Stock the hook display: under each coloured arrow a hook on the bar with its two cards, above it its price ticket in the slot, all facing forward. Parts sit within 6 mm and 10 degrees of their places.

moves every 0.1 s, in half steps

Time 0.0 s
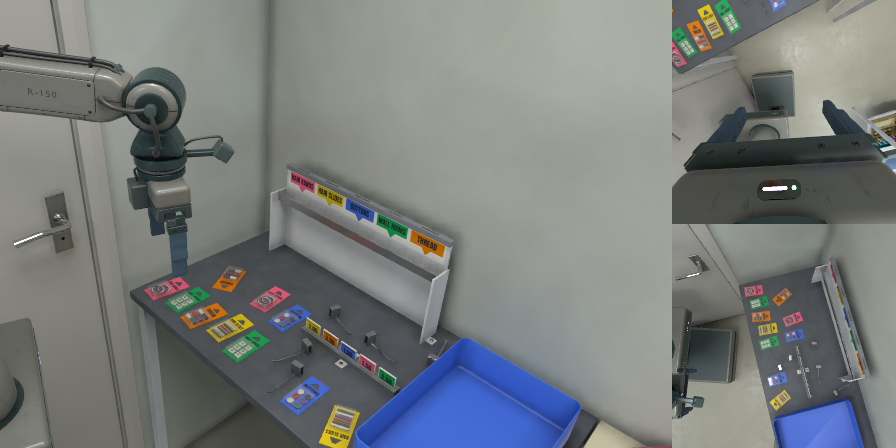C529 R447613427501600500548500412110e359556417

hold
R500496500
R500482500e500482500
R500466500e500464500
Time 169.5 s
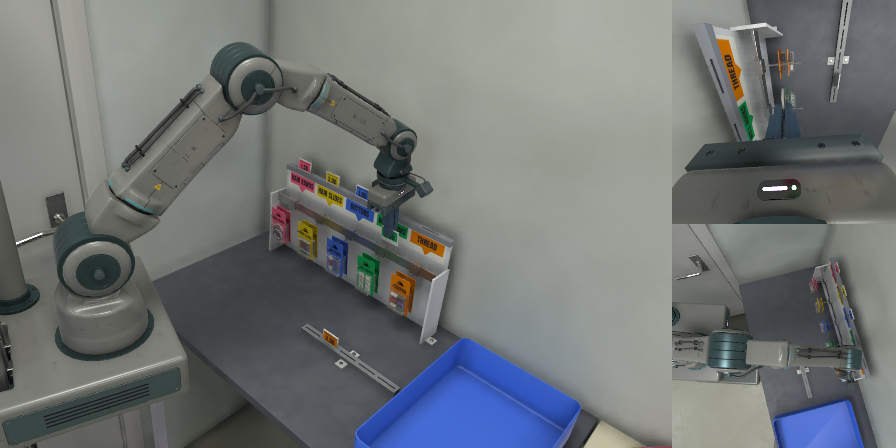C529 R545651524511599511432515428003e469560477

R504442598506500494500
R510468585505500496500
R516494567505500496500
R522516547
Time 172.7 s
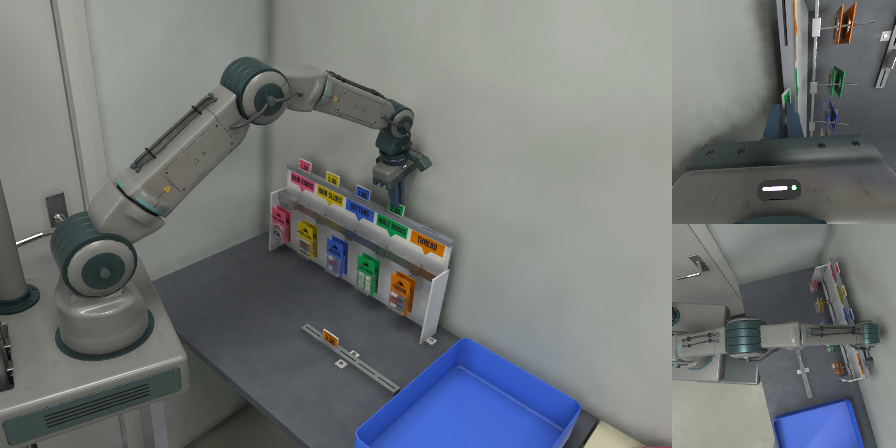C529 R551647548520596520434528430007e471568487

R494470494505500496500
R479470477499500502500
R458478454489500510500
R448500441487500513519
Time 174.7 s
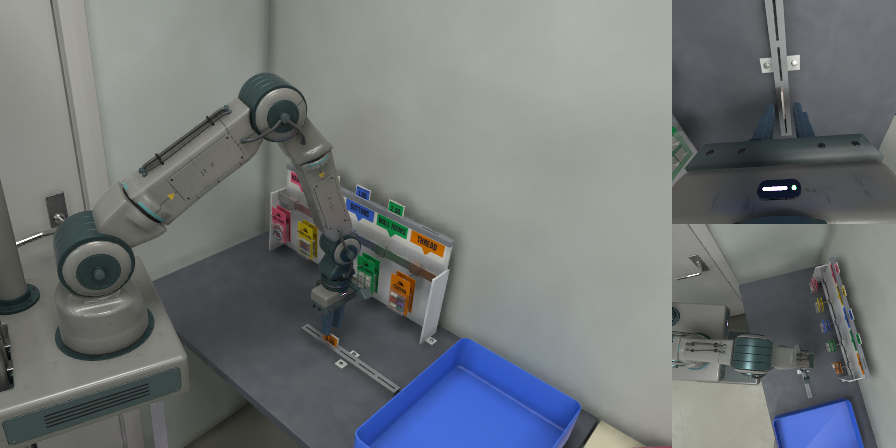C529 R516708500501600500432501427026e479572480

hold
hold
hold
R500512500
R500524500
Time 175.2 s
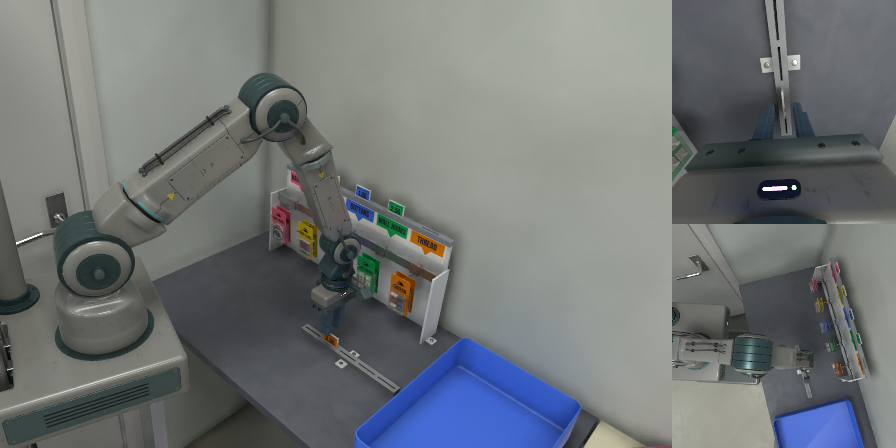C529 R516709500501600500431501427026e480573481

R500530500
R500528500
R502516501
R500504500498500499474
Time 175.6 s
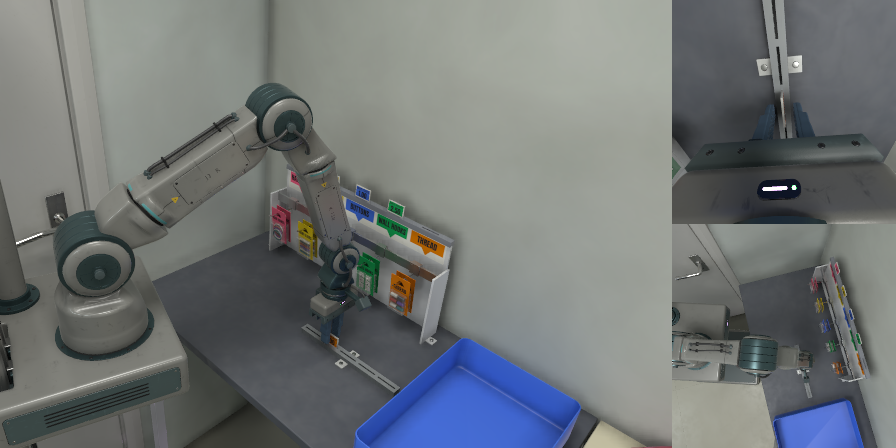C529 R516715500500600500431501427026e482577482

R500500500
R500500500500500500500
hold
R501498498
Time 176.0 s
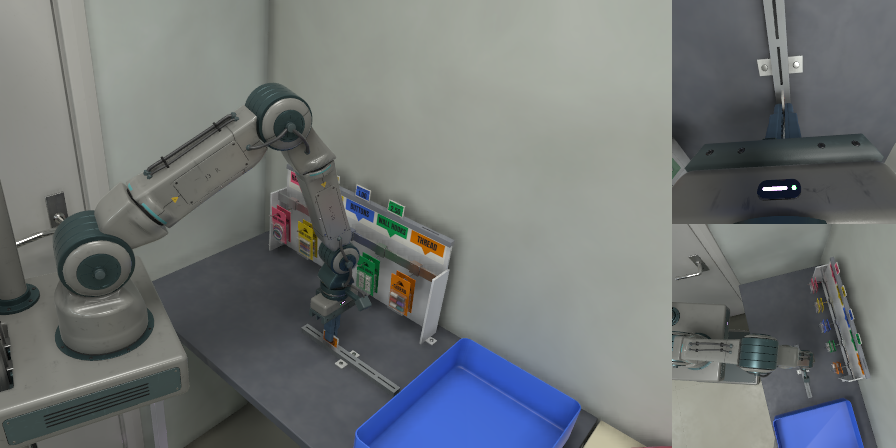C529 R517714500501600500431501427003e482577483

R500484500
R502466501
R511438505
R524414511501500498500
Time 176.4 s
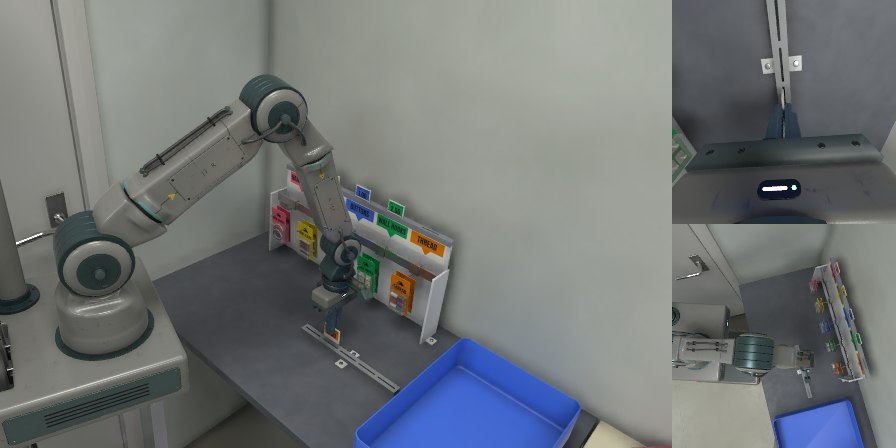C529 R518707501501600500431501427003e479572481

R539402517504500498500
R550400522505500496500
R555402525505500496500
R557404526505500496500e483474475
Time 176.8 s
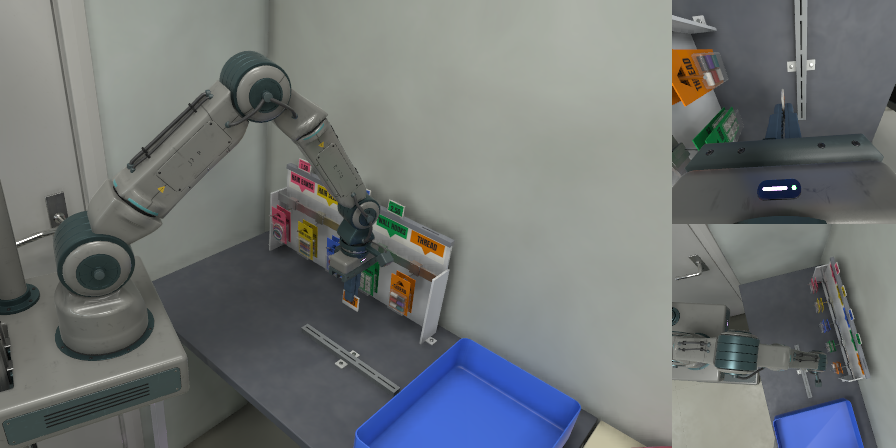C529 R527685505504600503432505427003e472562476

R561406527506500494500
R566408527506500494500
R565410532506500494500
R568414534506500494500
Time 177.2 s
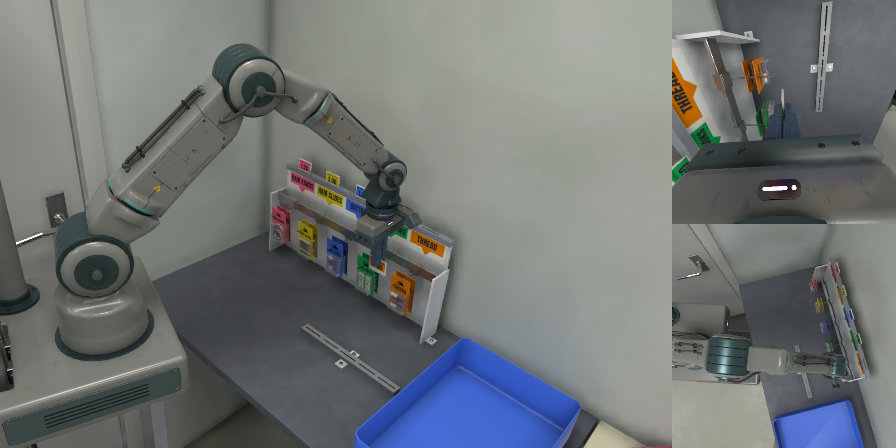C529 R541664512508599507432511428003e470559473

R572418536506500494500
R574422537506500494500
R574430537506500494500
R572442536506500494500
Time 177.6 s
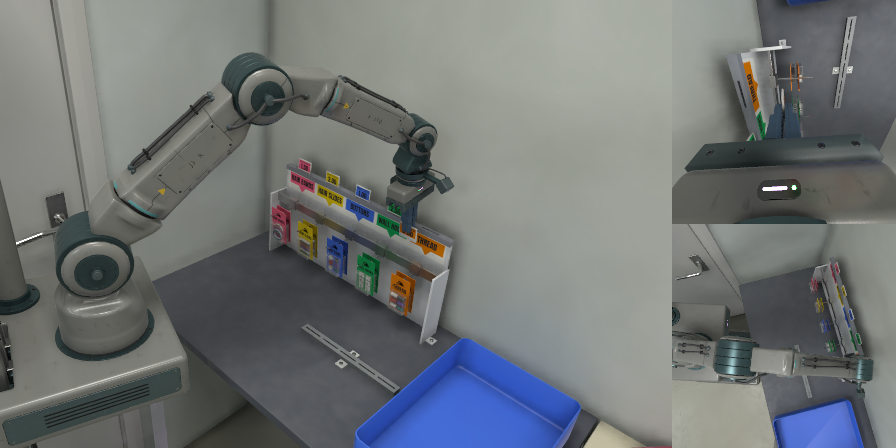C529 R556647520511599512432516428003e475564475

R563472535506500494500
R551500535
R537518531502500497500
R524522522
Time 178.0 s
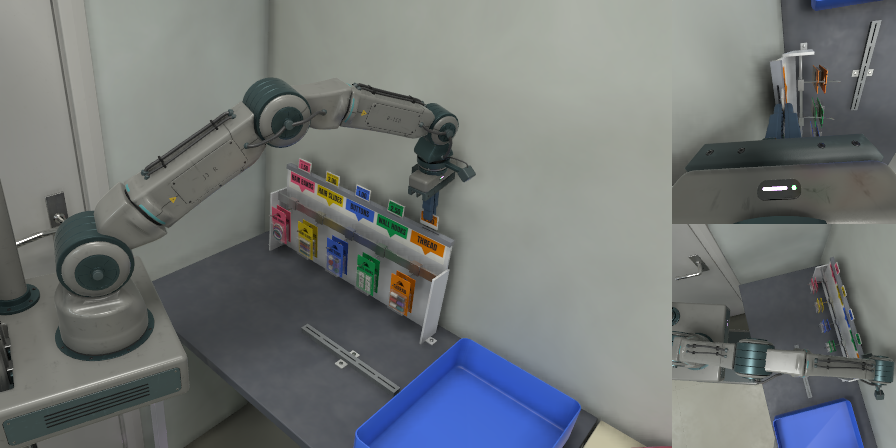C529 R568644527514598514433520429003e482575479

R510514511
hold
R500500500
hold
hold
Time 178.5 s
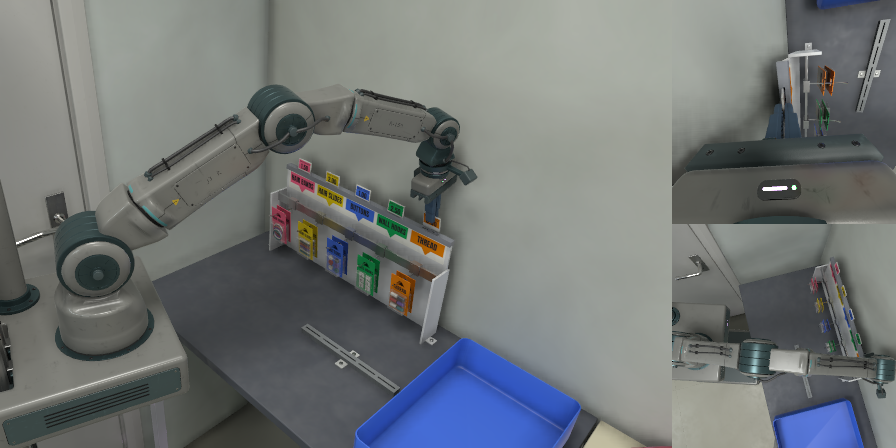C529 R569646529514598515433521429003e483577480

R500504500
R497508501
R499510502
R502508501501500498500
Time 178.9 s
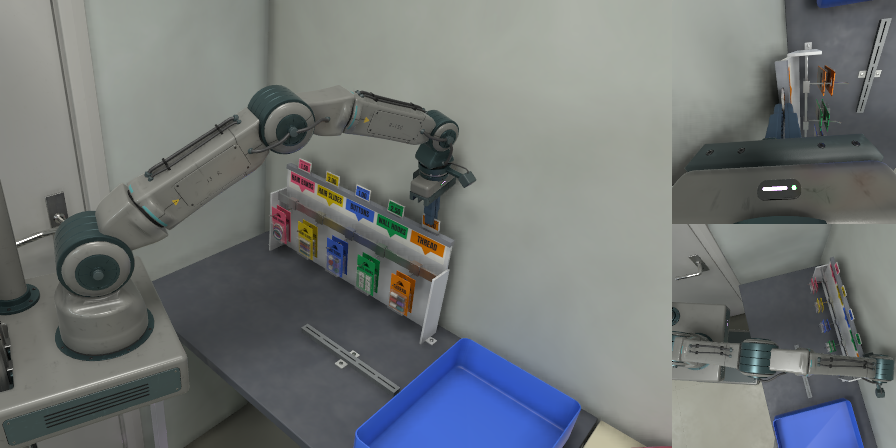C529 R569648529514598515433521429003e483577480

R502508501
R500508500
R502508501
R502508501
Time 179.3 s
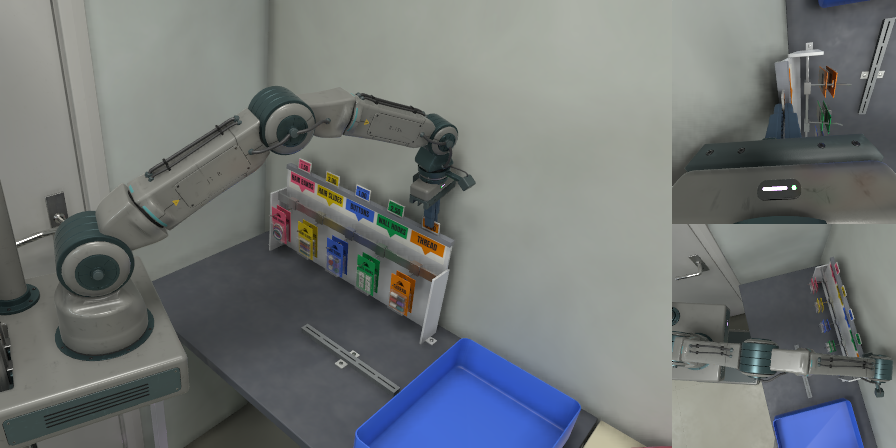C529 R569650529515598515433521429003e483578480

hold
R500502500
hold
hold
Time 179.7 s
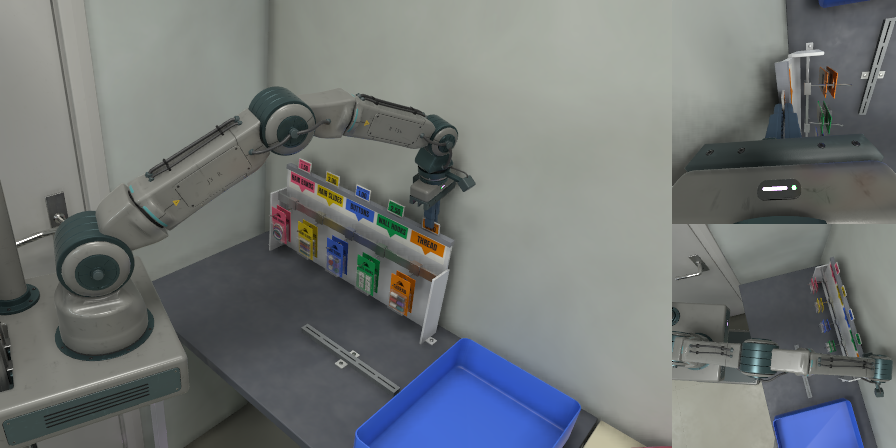C529 R569650529515598515433521429003e484578481

R500502500500500500510
R500502500500500500506
R500500500
hold
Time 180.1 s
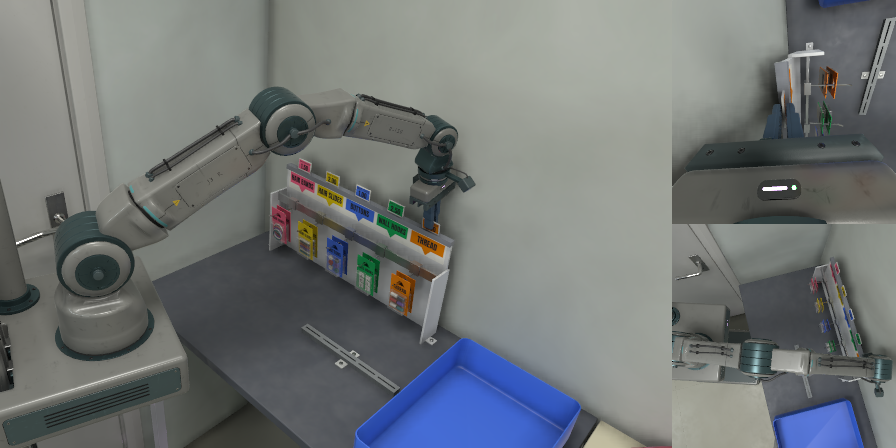C529 R569650529515598515433521429007e484578481

R502496501501500498500
R502490504503500495500
R504484505507500493500
R504482505509500494500
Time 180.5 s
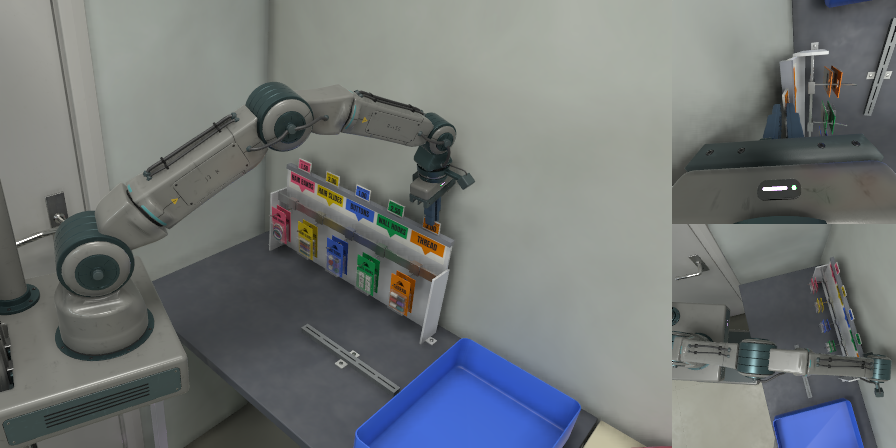C529 R570648530519596519434526430007e482576480

R503480502509500494500
R502476501507500493500
R490472489502500497500
R474474474495500504500
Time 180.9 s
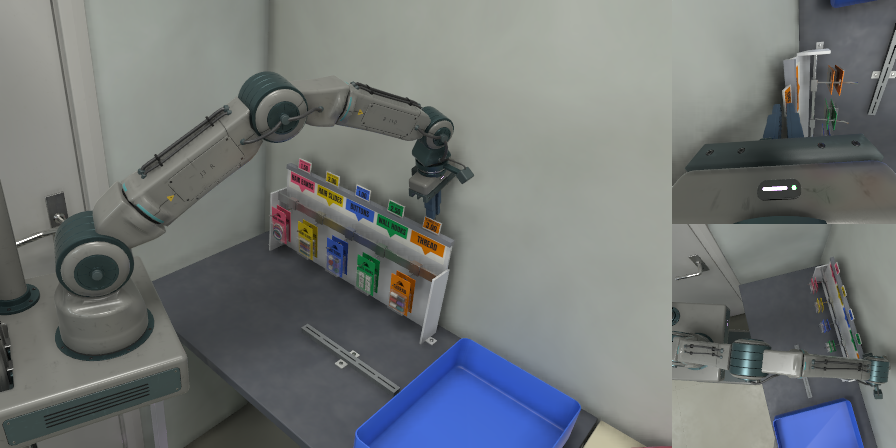C529 R569643529522595522435530430007e480571477

R455476452491500511540
R436478433488500511540
R426478422490500508540
R424480421495500504527
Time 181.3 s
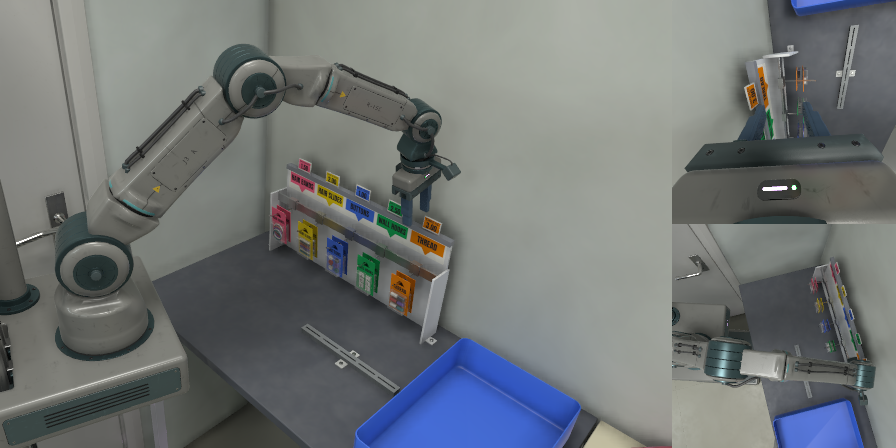C529 R555638514516598515433522429067e471559471

R438484434
R457490456
R477496476
hold
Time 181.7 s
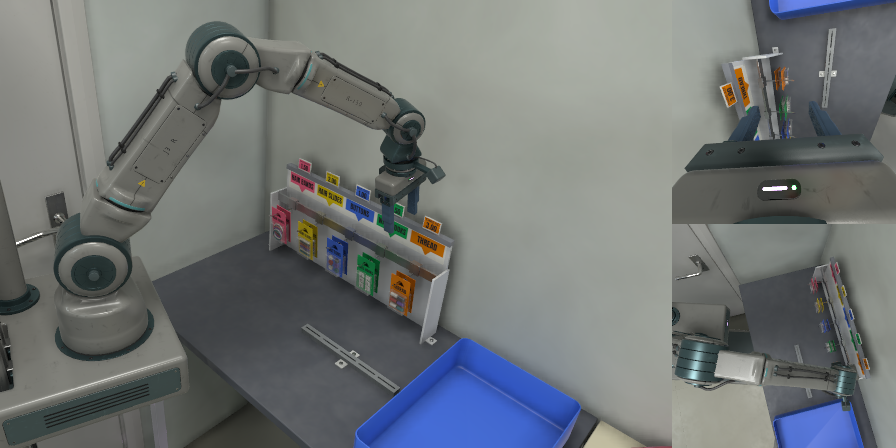C529 R547636506515598515433521429070e462550465

R498500499
hold
hold
hold
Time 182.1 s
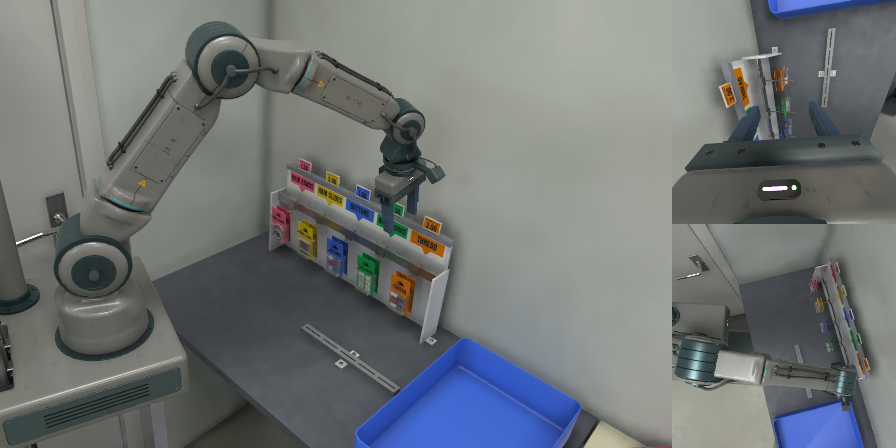C529 R547636506515598514433521429070e462550465

hold
hold
hold
hold
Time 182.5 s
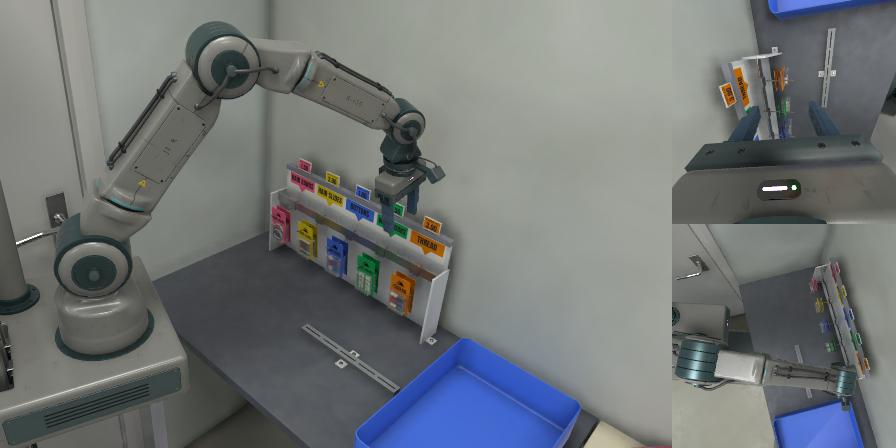C529 R547636506515598514433521429070e462550465

done
